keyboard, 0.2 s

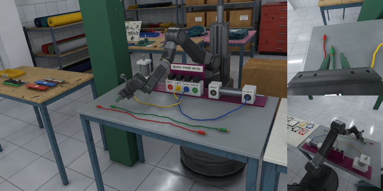R -220 620 1406, -61 65 44, 58 -1 82, 32. Base. Camera 684, -4 40 92, 99 11 0

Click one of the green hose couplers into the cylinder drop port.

> a14 f14 w2 q6 j1
